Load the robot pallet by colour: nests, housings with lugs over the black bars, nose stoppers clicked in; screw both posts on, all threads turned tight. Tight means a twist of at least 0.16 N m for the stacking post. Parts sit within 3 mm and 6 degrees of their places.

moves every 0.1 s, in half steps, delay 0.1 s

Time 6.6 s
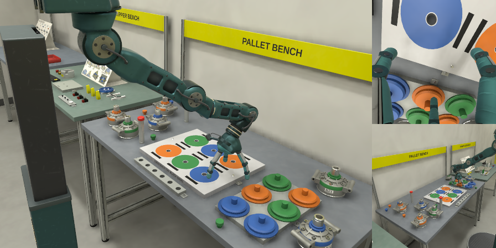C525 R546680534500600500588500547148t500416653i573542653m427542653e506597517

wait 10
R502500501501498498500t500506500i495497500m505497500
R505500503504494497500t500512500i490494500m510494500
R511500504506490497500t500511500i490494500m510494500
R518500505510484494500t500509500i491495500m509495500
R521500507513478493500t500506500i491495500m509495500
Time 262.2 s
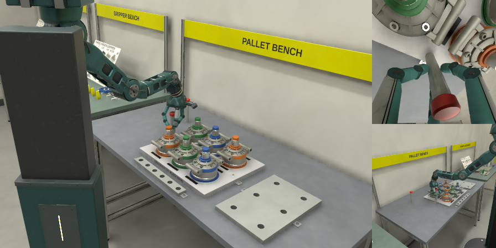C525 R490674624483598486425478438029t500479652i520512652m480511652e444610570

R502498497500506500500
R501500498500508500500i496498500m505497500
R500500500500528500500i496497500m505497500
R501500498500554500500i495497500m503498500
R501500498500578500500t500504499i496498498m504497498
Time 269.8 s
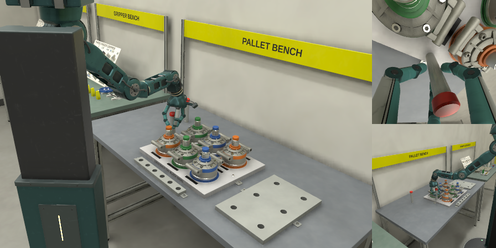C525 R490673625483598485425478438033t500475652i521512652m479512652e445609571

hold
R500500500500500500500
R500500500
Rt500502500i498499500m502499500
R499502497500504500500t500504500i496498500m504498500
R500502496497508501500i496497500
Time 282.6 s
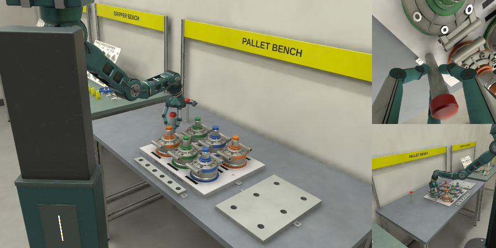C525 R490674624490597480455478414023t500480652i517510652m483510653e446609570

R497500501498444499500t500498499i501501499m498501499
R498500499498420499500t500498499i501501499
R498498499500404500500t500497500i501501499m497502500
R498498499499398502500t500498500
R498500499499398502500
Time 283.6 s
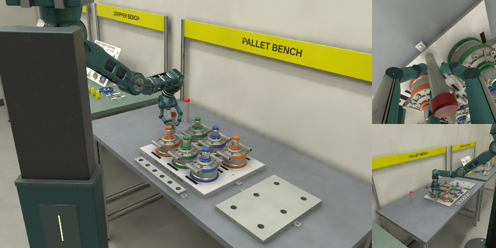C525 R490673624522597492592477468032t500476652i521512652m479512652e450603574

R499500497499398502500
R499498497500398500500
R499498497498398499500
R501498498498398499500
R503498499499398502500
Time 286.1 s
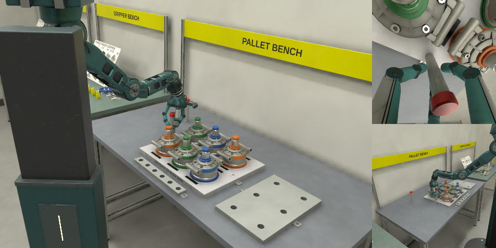C525 R490673624484597485425478437032t500475653i521512652m479512652e445609571

hold
Rt500503500i498499500m502499500
R499502497501504503500t500506500i496498500m503498500
R499502497501508503500i496498500
R500500500502508501500t500503500i496498500m504498500
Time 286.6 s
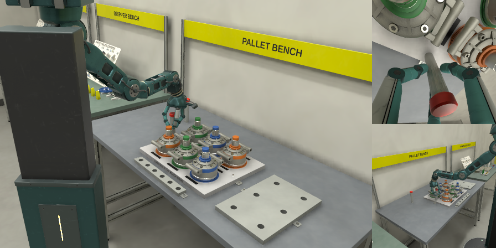C525 R490673624482597486424477439026t500479653i518511652m481511652e445610570

R498500499500508500500t500500499i496497500m504498500
R499502497500528500500i500500499
R499502497500554500500t500505498i496498498m503499499
R499500497500578500500t500512496i489493494m510494495
R500500496497594501500t500516494i484491492m514492492
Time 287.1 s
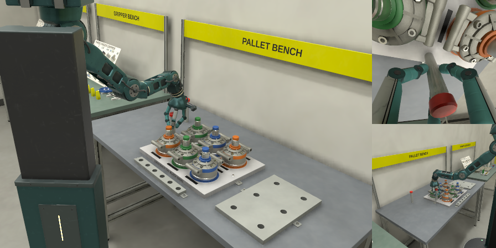C525 R490673624479597492409477464023t500479653i517510652m484509652e445610571

R500500496497602501500t500516493i484491491m515491491
R498500495500602500500t500517492i483490490m516490490
R496498495500602500500t500515494i485491492m514491492
R496498495497602501500t500514494i486491493m513492493
R496498495499602502500t500516493i484490491m515491491
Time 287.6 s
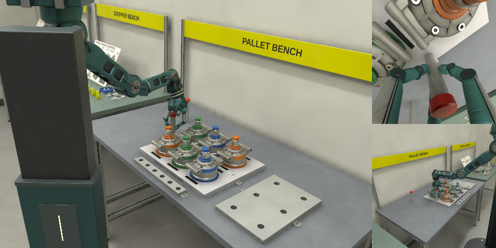C525 R490674624483597514424477561021t500480653i516509652m484509652e446606574

R495498497499602502500t500517492i482489490m517489490
R495498497499602502500t500519491i480488488m519488488
R495498497499602502500i480488488m519488488
R494498499501602503500i481488488m519488488
R494498499501602503500i481488488m519488488
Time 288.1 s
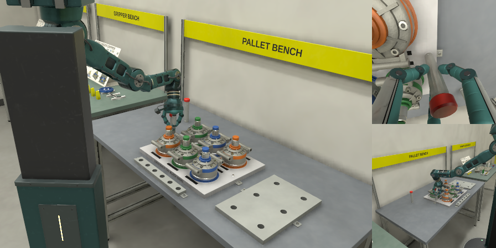C525 R490674624502597523506477597020t500481652i516509652m484509652e449600577

R494498499501602503500
R495498502499602502500
R495498502500602500500
R495498502502604501500t500518491i480487488m519488487
R496498503502604501500i480487488m519488487
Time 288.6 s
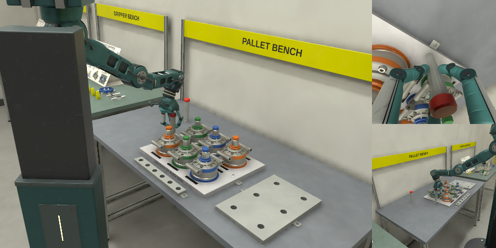C525 R490674624519597511583478551020t500481652i516509652m485509652e451599577

R496498503502602501500i480487488m519487488
R496498503503602499500i480487488m519488488
R498498503503604499500i480487488m519488488
R498498503503604499500i480487488m518488488
R498498503503604499500i480487488m518488488
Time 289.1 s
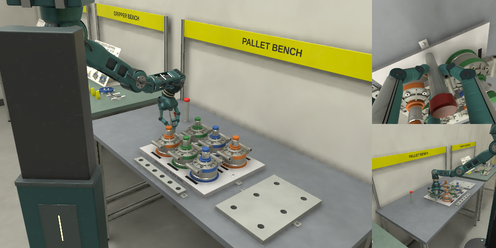C525 R490674624520597490589478461020t500481652i516509652m485509652e450603573

R501498503503604499500i480487488m518488488
R501498503501604498500i480487488m518488488
R501498503501604498500i480487488m518488488
R502498501501602498500i480487488m518488488
R502498501501602498500i480487488m518488488
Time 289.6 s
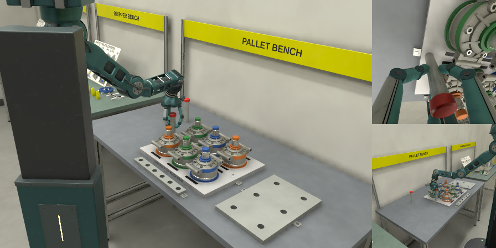C525 R490674624505597478528477407020t500481652i516509652m485509651e448607571

R502500501501600498500i481487488m518488488
R502498501501588498500i481487488m518488488
R500498500499570497500i481486488m518487488
R500498500499540497500i481486488m518487488
Ri481486488m518487488
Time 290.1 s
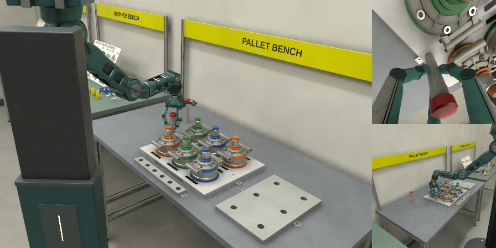C525 R490674624488597481453477415020t500481652i516509652m485509651e446610570

Ri481486488m518487488
Ri481486488m518487488
Rt500514494i485489492m514490492
R500498500501496498500t500505498i495496497m505497497
R499498502499490497500t500499500i501500500m499500500
R499498502498470499500t500499500m499501500
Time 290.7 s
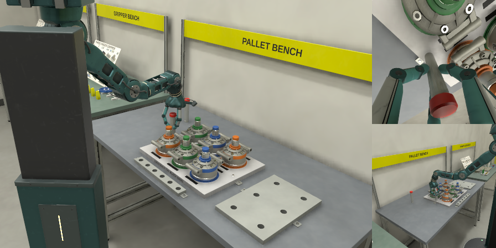C525 R490674624490597480455478414023t500479653i517510652m484509652e445610570

R499498502500448500500t500498500i501501500m499501500
R499498502500430500500t500498500i501501500m498501500
R499498502500416500500t500497499i503501499m497502499
R499498502500410500500
R498498499502408501500m498501500
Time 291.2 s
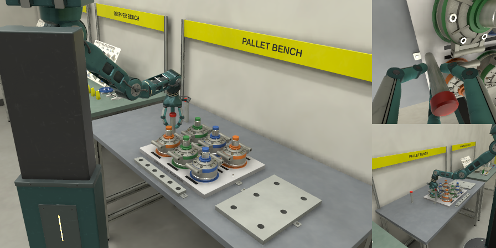C525 R490673624503597477510477403029t500476653i520511652m482511651e446609570

R498498499502408501500i501501500m498501501
R498498499500408500500
R498500499500408500500
R499500497499410502500m499501501
R499500497499410502500
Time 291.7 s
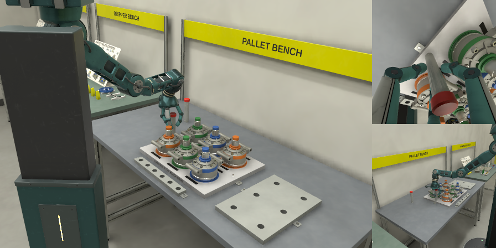C525 R489673624519597488580477445032t500475652i521512652m480512652e449606572

R501498498500412500500
R499498497500422500500
R498500499498438499500
R500500500498466499500
hold
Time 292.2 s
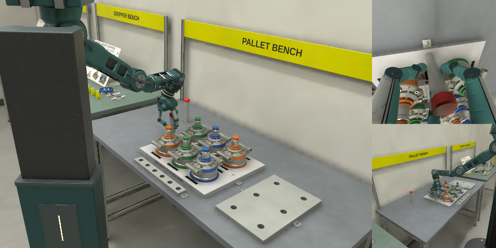C525 R489673624523597502597477510033t500475652i521512652m479512653e451601575

R500500500
R500500500500500500500
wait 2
R500500500500504500500t500502501i499499501m503498500
R499500502500508500500t500504501i497498501m505497500
Rt500504500
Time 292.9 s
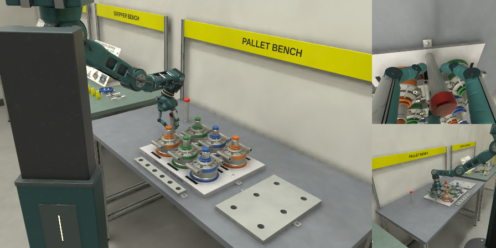C525 R490673624523597502597477510032t500475652i521512652m479512653e451601575

R500500500500508500500t500506500i495497500m505497500
R500500500500530500500t500506500i495497500m501499500
R501500503500558500500t500501500i495497500
R501500503500584500500t500505497i492496496m509495496
R503502502500600500500t500515492i481489488m521488488
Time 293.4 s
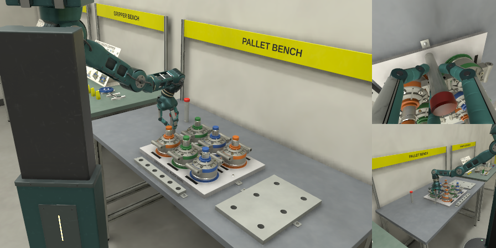C525 R490673624522597494595477478024t500480653i517510654m482510654e450602574

R503502502502606501500t500522488i473485481m529483480
R502500501503608499500t500524486i470483478m531482477
R502498501501610498500
R502498501501610498500
R503498499501610498500t500523487
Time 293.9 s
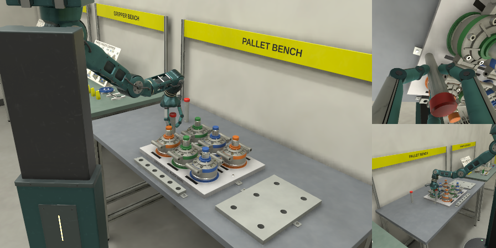C525 R490674624507597478532477408019t500482652i515509652m484509653e448608571

R501498498501608498500t500522488
R498498499500594500500i473485480
R498500499498576499500
R494500499498546499500
Ri474486481
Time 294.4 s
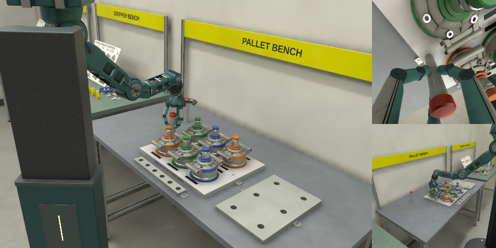C525 R491673624490597480459478412019t500484651i514508651m482510654e446609570

Rt500520489i473486481m534480474
Ri472485480
Rt500515493i478489487m527484483
R492498498t500505498i492496497m510494496
R488496498t500499500i501500500m499500500
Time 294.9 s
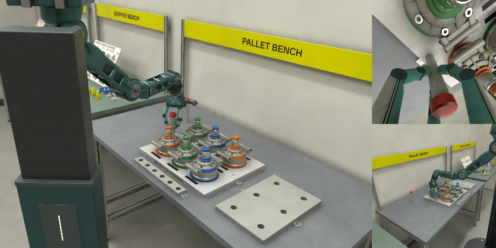C525 R491673624489598481453478415019t500484651i515509651m482510653e446609570

Rt500499500m499501500
R490498497t500499499i500500499m498501500
R493490496500498500500t500499499i500500499m497502500
R493480496504494497500t500495499i503502499m494503500
R495462497507490495500t500488500i509505499m491505499
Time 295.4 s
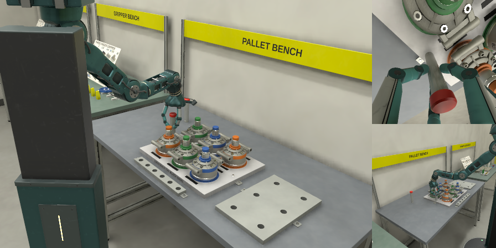C525 R489672624490598482453479414028t500479652i519511653m480512654e444611569

R497446496510488494500t500483500i513507499m491505499
R499436497515486494500t500489501i510506500
R499434497515484494500t500497501i505503501
R499434497515484494500i500500501
R499442497514486496500
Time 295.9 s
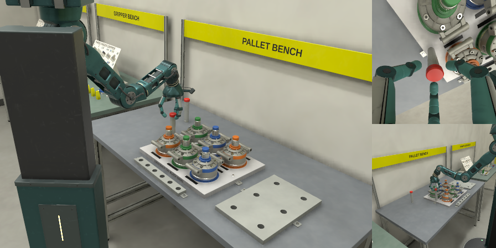C525 R489656624498600493463493407053t500465652i531518652m471517653e442616564

R499458497509490496500
R499474497505494498500
R500488500
R500496500
R499500502500500500500
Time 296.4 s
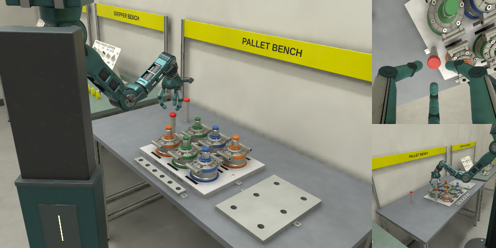C525 R489648623500600500469500405052t500466652i529517653m470517653e442616562

hold
R500500500
B507500494
B519500483
B533499470
R501506510 B544498459
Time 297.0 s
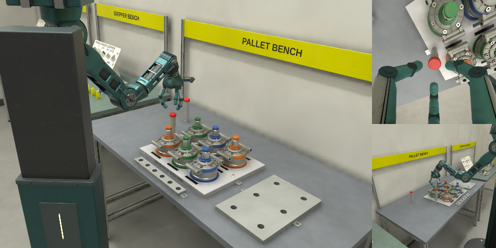C525 R491647624500600501468501405052t500466652i529517653m470517653e443616565

R503506511 B553498452
R504504505 B560497448
B562497444
B562496445
B558497449
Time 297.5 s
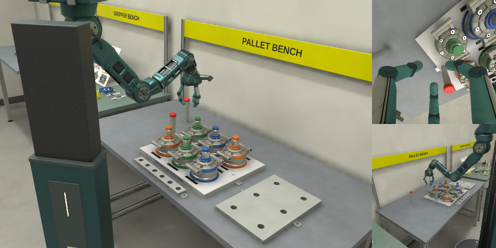C525 R517648638500600500450500414052t500466652i529517653m470517653e460616591

B552497456
B542498464
B530499475
R496496495 B517499487
hold
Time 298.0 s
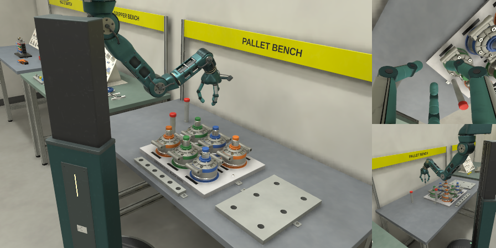C525 R538648645500600500438500421052t500466652i529517653m470517653e472616604

hold
R496496495
hold
hold
hold
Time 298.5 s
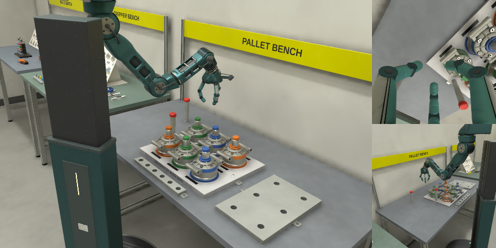C525 R537647644500600500438500422052t500466652i529517653m470517653e472616604

hold
hold
R494498503500498500500t500498500i502501500m498501500
R489500515500496500500t500494500i505503500m495503500
R482504531500494500500
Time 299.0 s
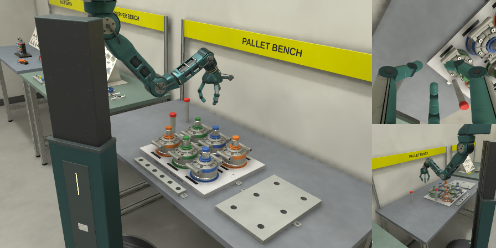C525 R537648645500600500438500421052t500466652i530517653m470517653e472616604

R473506544500490500500i504502500
R460508560500486500500
R451508571500482500500
R447508578500480500500
R447508583500480500500
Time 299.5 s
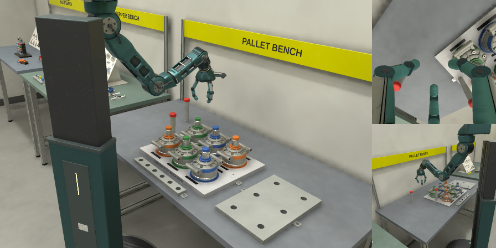C525 R527650661500600500449500414063t500460653i535520653m465520653e467617611

R446510584500480500500
R447510583502482501500
R452510574502482501500
R458512563502484501500
R465512549501488498500
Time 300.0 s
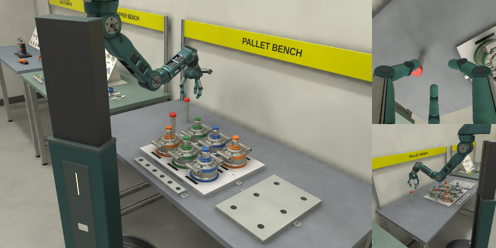C525 R514652680500600499464499407064t500460653i535520653m465520653e463615619

R475512536501492498500
R485512523502494501500
R493510512
R497506505
hold
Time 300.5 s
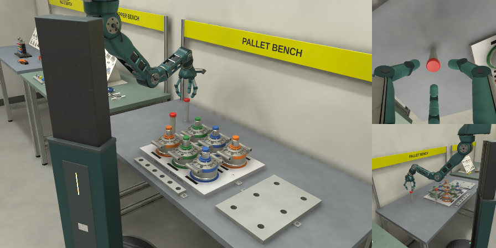C525 R508655689500600500471500404064t500460653i535520653m465520653e461613624

hold
hold
R500510500t500505500i495497500m505497500
R500520500
R500536500t500505500
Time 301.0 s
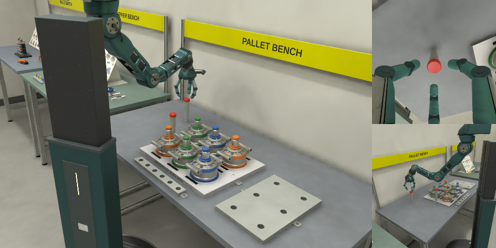C525 R508657690500600500471500404059t500462653i533519653m467519653e461613623

R500550500t500505500i495497500m505497500
R500558500t500505500i495497500m505497500
R499558502t500505500
R499552502t500505500i495497500m505497500
R500542500t500505500i495497500m505497500
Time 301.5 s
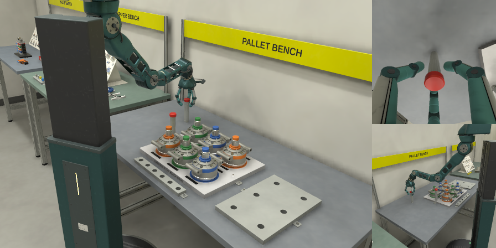C525 R508671690500600500471500404043t500470652i526515653m474515653e460614623

R500528500t500505500i495497500m505497500
R501518498t500505500i495497500m505497500
Rt500505500i495497500m505497500
R500502500t500505500i495497500m505497500
Rt500505500i495497500m505497500
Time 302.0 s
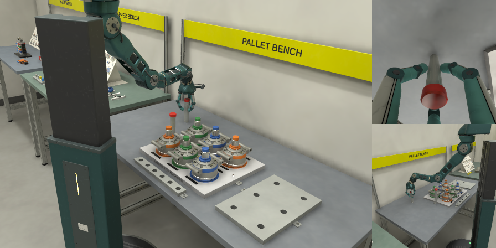C525 R508677690500600500471500404026t500479652i518510653m482510653e460615622

Rt500505500i495497500m505497500
Rt500501500i498499499m502499499
Rt500509496i487492493m513493493
Rt500518490i477486484m523487484
Rt500523487i471483479m529483479
hold
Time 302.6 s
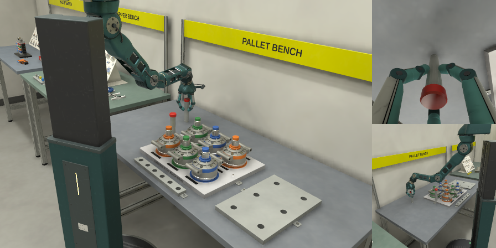C525 R508677690500600500471500404019t500482652i516509652m485509652e460615622

hold
hold
hold
R500496500
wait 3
R500488500
